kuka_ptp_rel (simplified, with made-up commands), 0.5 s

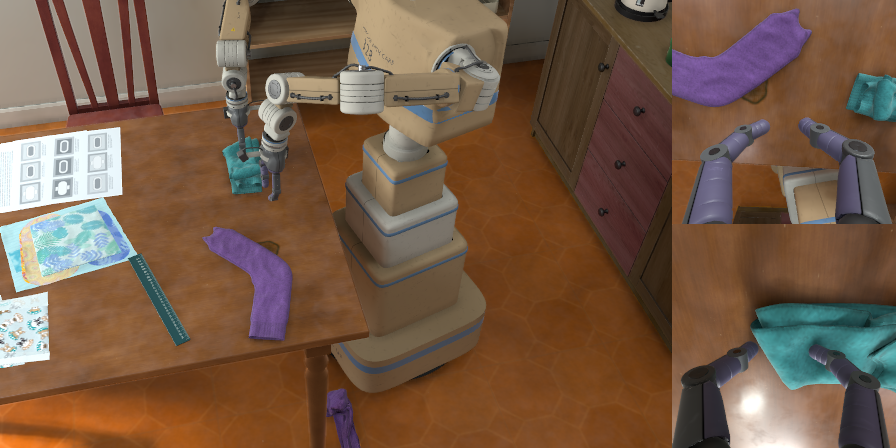R joints 91 27 -121 90 -59 0 82, 399 -252 791, -1 0 -100, 32 95 0, 54, tips 0 -36 146, 0 35 146. L joints 108 2 -118 79 -60 15 -107, 462 85 922, 12 -7 -99, -11 -99 6, 30, tips 0 24 146, 0 -23 146. Torso joints 502. Base. Camera 996 1411 2265, -33 -61 -72, -88 47 1

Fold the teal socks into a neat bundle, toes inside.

R: PTP_REL {A1 0.03, A2 -0.02, A3 0.03, A4 0.08, A5 -0.06, A6 0.01, A7 0.08}
R: GRIP(45.5)
R: SET_thumb({thumb_x 0.0, thumb_y 4.8, thumb_z 0.0})
R: SET_index({index_x 0.0, index_y -4.8, index_z 0.3})
L: PTP_REL {A1 -0.03, A2 -0.05, A3 -0.05, A4 -0.19, A5 0.01, A6 0.10, A7 -0.11}
L: GRIP(30.3)
